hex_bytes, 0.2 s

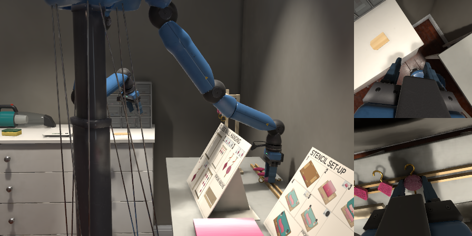R 409 525 1576, -7 100 0, 4 0 -100, 47. L -225 300 2041, 23 88 41, 77 10 -63, 61. Base. Camera 554, 0 16 99, 100 -1 0

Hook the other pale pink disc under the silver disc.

7EE8016F58008008009268008008008008008005AF800800800
